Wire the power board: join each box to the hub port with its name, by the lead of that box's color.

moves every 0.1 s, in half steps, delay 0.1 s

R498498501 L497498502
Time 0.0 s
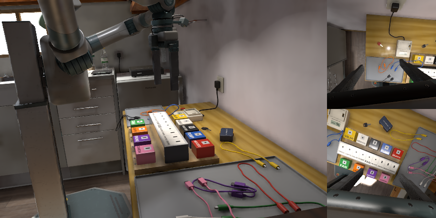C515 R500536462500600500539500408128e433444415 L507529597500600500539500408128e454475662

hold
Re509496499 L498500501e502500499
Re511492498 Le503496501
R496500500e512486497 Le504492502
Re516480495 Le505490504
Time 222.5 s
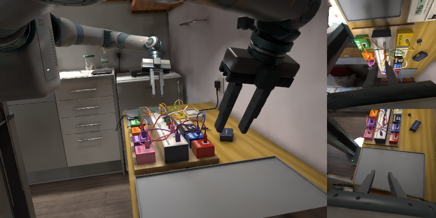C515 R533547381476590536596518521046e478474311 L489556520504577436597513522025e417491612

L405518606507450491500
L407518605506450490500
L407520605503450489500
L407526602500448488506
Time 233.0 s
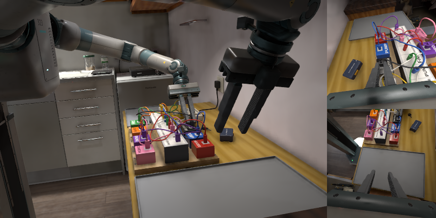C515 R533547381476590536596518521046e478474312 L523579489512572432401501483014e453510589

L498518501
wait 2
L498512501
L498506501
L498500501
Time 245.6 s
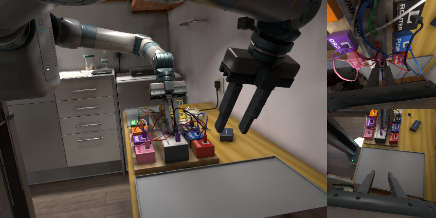C515 R533547381476590536596518521046e478474311 L505573453510582443599500517014e472503571

hold
hold
L497510502
L497512502
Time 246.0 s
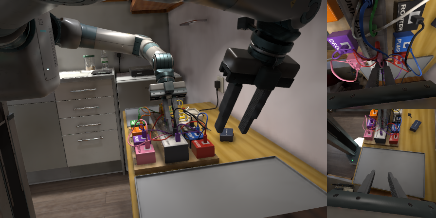C515 R533547381476590536596518521046e478474311 L505574453510581443598500518014e472504571

L497514502
L497516502
L497516502
L497516502
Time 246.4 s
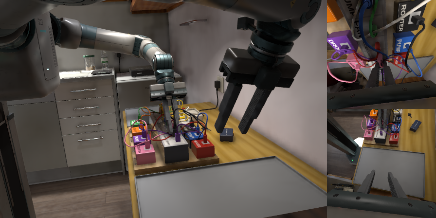C515 R533547381476590536596518521046e478474311 L505574453510581443598500518014e472504571

L497518502
L497520502
hold
hold
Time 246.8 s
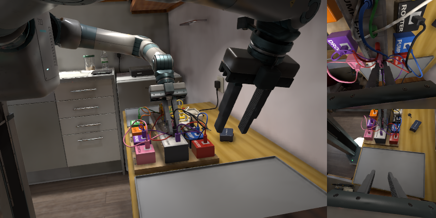C515 R533547381476590536596518521046e478474311 L505575453510581443598500518014e472505571

L497512502
L497506502
L497500502
L497496502
L497494502
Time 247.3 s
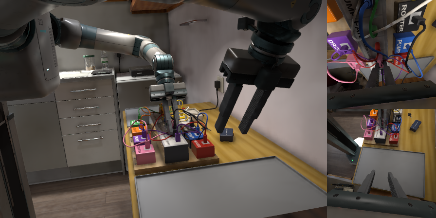C515 R533547381476590536596518521046e478474311 L505575453510582443598500518014e472505571

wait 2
L497502502
L497508502
L497514502
L497520502
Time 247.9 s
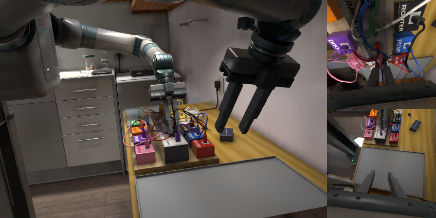C515 R533547381476590536596518521046e478474311 L505574453510582443598500518014e472505571

L497522502
hold
hold
L497510502
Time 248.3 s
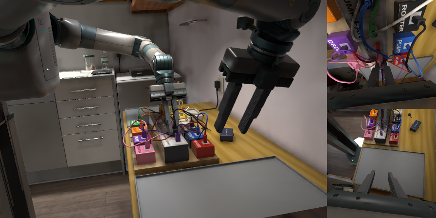C515 R533547381476590536596518521046e478474311 L505575453510581442598500518014e471505571

L497502502e506492494
L497500502
hold
hold
hold
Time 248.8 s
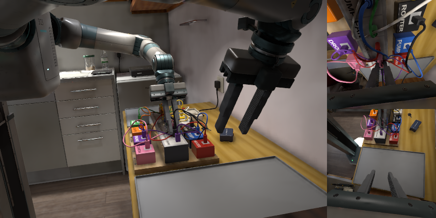C515 R533547381476590536596518521046e478474311 L505575453510582443598500518014e472504571

L497500502500500500513
hold
hold
hold
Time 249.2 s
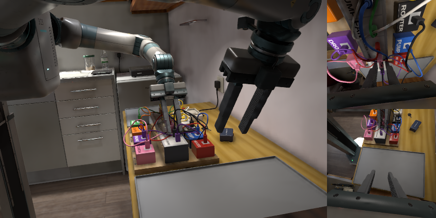C515 R533547381476590536596518521046e478474311 L505575453510582443598500518027e472504571

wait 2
L493480516
L490456534
L488428549
L488410554501498502500
L489392548503494505500e481426539
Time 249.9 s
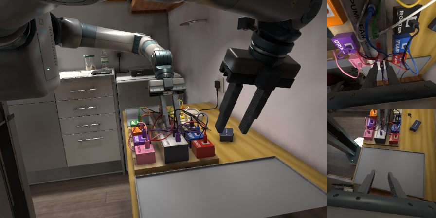C515 R533547381476590536596518521046e478474311 L504570457510582443598500518027e470500575

L486384543504486511500e487412529
L475400564509476518500e474418539
L463430594513466525504e454432556
L451462625514460527500
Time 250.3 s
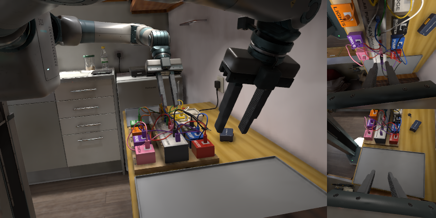C515 R533547381476590536596518521046e478474311 L502552465510583446597504524027e467487581

L446482640515456528505
L444494643514456527500
L442498644515456526500e402476575
L442498644517454525500e399476569
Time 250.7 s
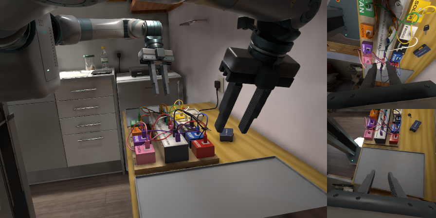C515 R533547381476590536596518521046e478474311 L495548485509589455587515547032e454481593

L442498644517454525504e396476564
L443500646516454523500
L443500646518454522500
L443500646517452520500
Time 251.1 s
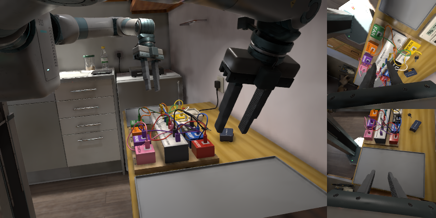C515 R533547381476590536596518521046e478474311 L486547508507593464570521569036e436478605

L443498646518452519503
L443498646517452518500e388496534
L443498646519452516500e387498533
L445498645518450515500e389500525
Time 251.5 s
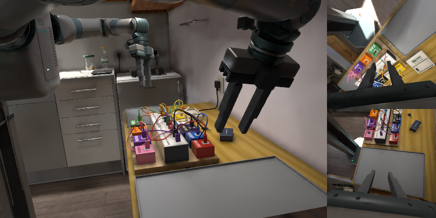C515 R533547381476590536596518521046e478474311 L477547532505597474547520586039e417477612

L445498645520450514504
L443500646519450512500
L443498646521450511500
L443496646520450509500
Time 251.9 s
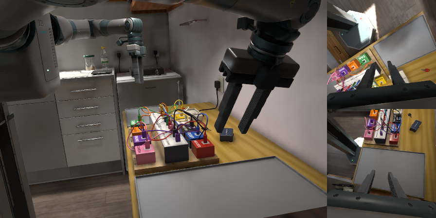C515 R533547381476590536596518521046e478474311 L468547555503599485520514597043e398478616

L445496642521452508500
L451498625517456506500
L461498603515464505503
L475498567511478503500
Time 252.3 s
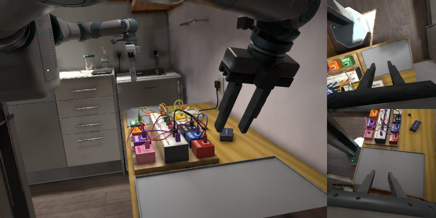C515 R533547381476590536596518521046e478474311 L459547577501600495492505600043e382481617

hold
hold
hold
hold
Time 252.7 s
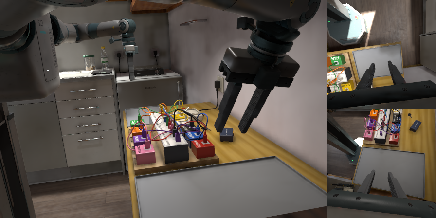C515 R533547381476590535596518521046e478474312 L456547586500600500483500598046e377482617

hold
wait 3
L501500497
hold
hold
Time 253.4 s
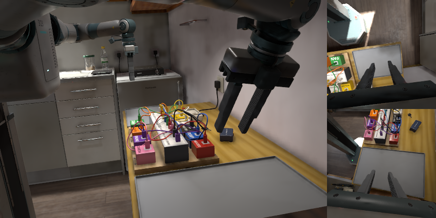C515 R533547381476590535596518521046e478474312 L456547586500600500483500599046e377482617

L499498498500498500500
hold
L497498499
hold
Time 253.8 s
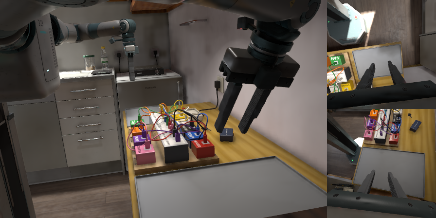C515 R533547381476590535596518521046e478474312 L457547586500600500482500598046e377482617

hold
hold
hold
hold
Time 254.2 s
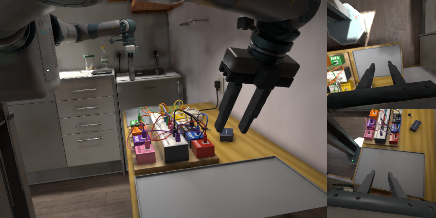C515 R533547381476590535596518521046e478474312 L457547586500600500482500598046e377482617

hold
hold
hold
hold
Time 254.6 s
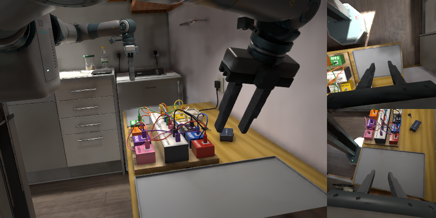C515 R533547381476590535596518521046e478474312 L457547586500600500482500598046e377482617

done
